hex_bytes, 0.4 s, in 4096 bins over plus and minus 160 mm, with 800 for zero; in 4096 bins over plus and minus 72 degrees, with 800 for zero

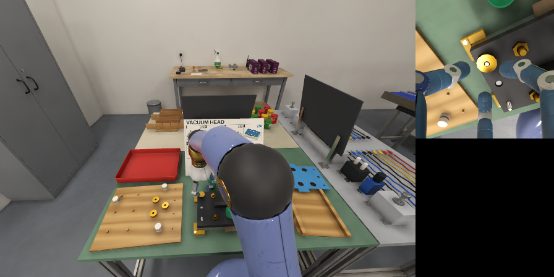R -31 561 421, -1 100 1, 61 1 -79, 39, tips 0 -27 146, 24 14 146, -24 14 147. Base. Head -3 36. Camera 664, 0 58 81, 100 0 0

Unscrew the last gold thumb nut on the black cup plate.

81180F9D87FF7FF895DAB8008787DA7687AA7CD8977A37C4800800800800800
